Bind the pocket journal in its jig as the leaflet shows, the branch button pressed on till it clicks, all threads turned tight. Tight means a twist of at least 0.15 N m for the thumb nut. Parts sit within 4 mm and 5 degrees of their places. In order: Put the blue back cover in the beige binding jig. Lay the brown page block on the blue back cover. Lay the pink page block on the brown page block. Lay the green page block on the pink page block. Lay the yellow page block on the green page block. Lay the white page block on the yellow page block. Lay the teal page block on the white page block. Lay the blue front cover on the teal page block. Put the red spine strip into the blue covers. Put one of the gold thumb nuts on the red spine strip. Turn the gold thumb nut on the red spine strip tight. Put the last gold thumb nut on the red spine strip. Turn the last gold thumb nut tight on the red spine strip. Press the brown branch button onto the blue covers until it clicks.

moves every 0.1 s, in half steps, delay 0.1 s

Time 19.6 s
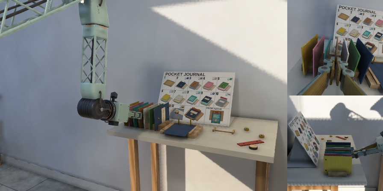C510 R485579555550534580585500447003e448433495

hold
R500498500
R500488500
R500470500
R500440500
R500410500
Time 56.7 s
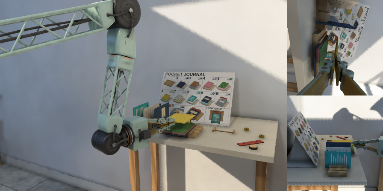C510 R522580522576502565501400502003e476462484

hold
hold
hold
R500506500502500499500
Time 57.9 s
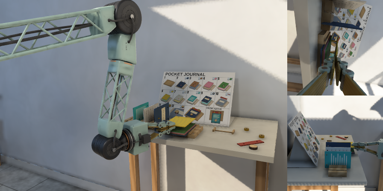C510 R522583522576501565500400501003e476467485

R501500502488500507500
R501500502486500508500
R501498504486500508500
R501498504491500507510
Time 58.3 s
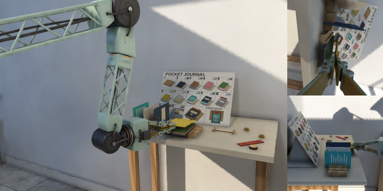C510 R523583522576509564504400509003e475461484

R500500503494500505507
hold
hold
hold
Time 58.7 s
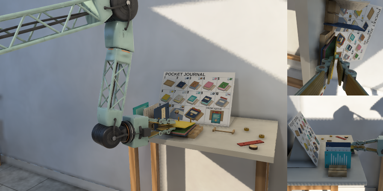C510 R523583523576513564506401513013e474456483

hold
R500500497
R497500492
R492500486
R487498480501500502500
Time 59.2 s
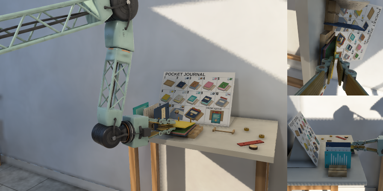C510 R522583522576513564507401513013e474456483

R476498476507500509500
R462496481516502520500
R450496504528504539500
R442494530540506557500
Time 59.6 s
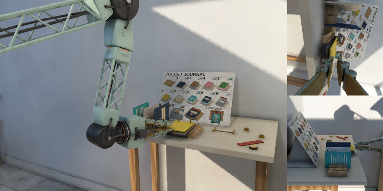C510 R517583518575516564514401508013e474454482

R439492543548508567500
R439494548547508570500
R440494550545508569500
R440492550545506569500
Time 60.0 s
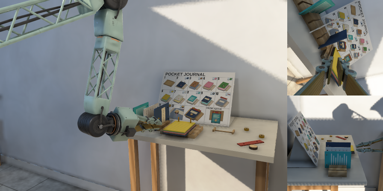C510 R505581525569526567554420475013e464444487

R439492548547506570500
R440492550547504570500
R443492547544502565500
R456494535534502552500
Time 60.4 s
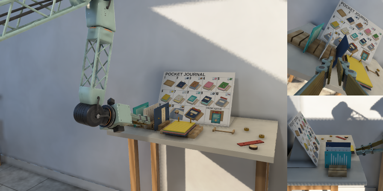C510 R492580536558533574581468451013e457436489

R472496522522500534500
R489498511512498516500
R498500504504496505500
hold
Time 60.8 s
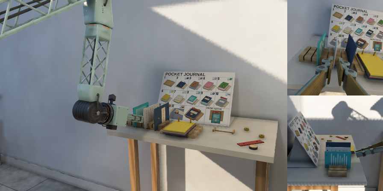C510 R485579541551534579584500445013e455434490

R500498500
R502500503
R510500515
R517500528
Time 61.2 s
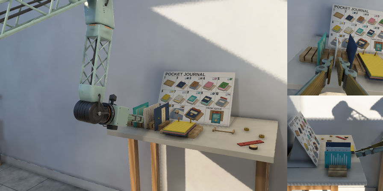C510 R486579541550534579585500447013e456434489

R525500541
R526498543
R520498532
R511498517
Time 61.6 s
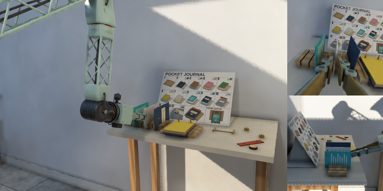C510 R490579549550534580585500447013e455433489

hold
hold
R500500500
hold
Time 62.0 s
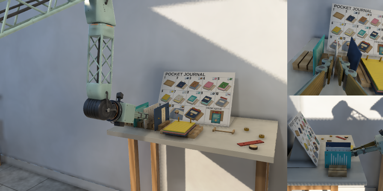C510 R492579551550534580585500447013e454432489

hold
R500500500500500500487
hold
hold
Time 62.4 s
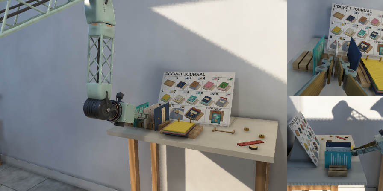C510 R492579551550534580585500447012e454432489

hold
hold
R500492500
R500478500
R499448498
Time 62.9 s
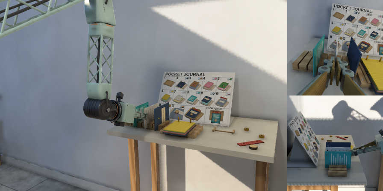C510 R492578551550534580585500447003e454432489

R500416500
R500390500
R500378500499500498500
R507396492493500488500
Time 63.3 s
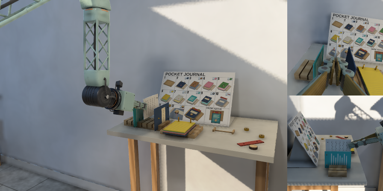C510 R492563551550534580585500447003e448416483

R519426482483498472500
R533472471474498457500
R541506462467498442500
R548526457462500433500
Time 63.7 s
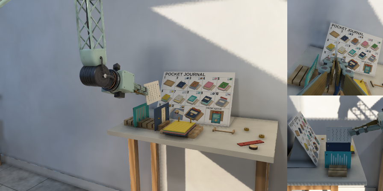C510 R495547548554535576584479450003e441400474

R551534455460500427500
R551534452459500425500
R553536451458500424500
R553538451458502424500
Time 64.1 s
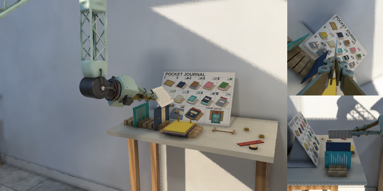C510 R505552538567526569562429467003e449412480

R554542449459500423500
R551550452461500429500
R546570456473500447500
R536582464486500466500
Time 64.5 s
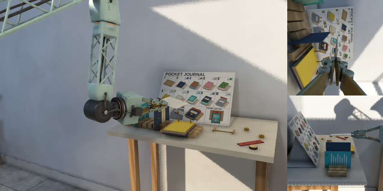C510 R516561528575510565517401495003e463435484

R526586475495500484500
R513574484
R507548492
R502526496
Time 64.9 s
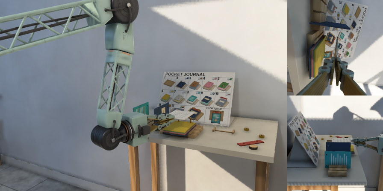C510 R522577523576501565501400501003e475460484

hold
hold
hold
R500506500
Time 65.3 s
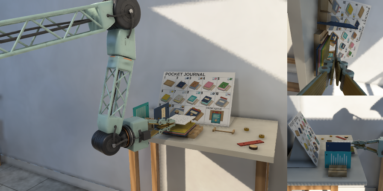C510 R522580522576502565501400502003e476463484

R500512500500500497500
R500514500
R501514502502500499500
hold
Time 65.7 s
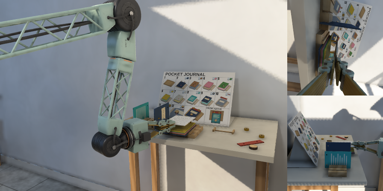C510 R522582522576502565500400502003e476465484

hold
hold
R498498501497500502500
R498498501492500503500
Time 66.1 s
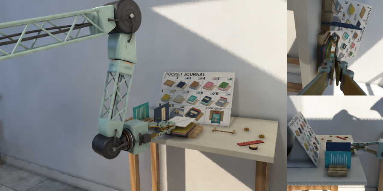C510 R523583523576501565501400502003e476466485

R501496502489500506500
R502496503486500508500
R501494502488500507500
R501496502489500506510
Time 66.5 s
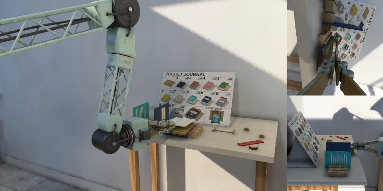C510 R522582523576509564504400509003e474458483

R501498502495500504507
hold
hold
hold
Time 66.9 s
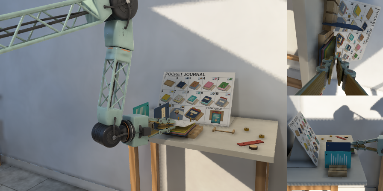C510 R523582523576513564506401512013e474455483

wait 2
R499500498
R497500492
R493498485
R487498480501500502500
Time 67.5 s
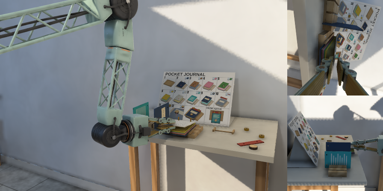C510 R522582522576513564506401512013e474455483

R471498480506502511500
R455498485513502520500
R436496512527504537500
R424496540539506556500
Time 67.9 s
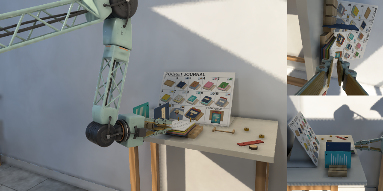C510 R515582518575517564517402506013e471452485

R415494560546508565500
R416496561546510568500
R417496566546508568500
R416494564546506568500
